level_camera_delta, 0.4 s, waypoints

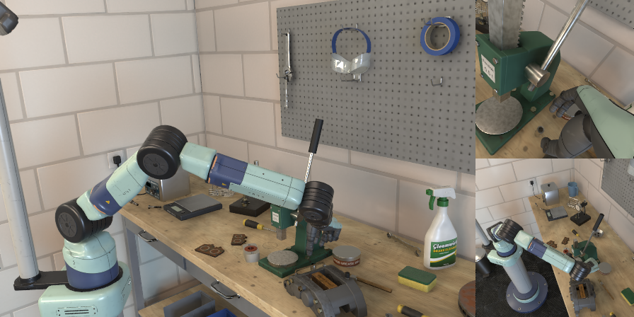R 173 578 1161, -17 96 20, 55 -8 83, 43, tips 15 18 124, 24 76 125, 6 76 125, -10 40 66, -21 39 60. Camera 668, -2 26 97, 100 7 0

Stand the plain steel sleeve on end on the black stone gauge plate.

R506525507500499500500t500499500i500500500m500501500r500501499l500500500
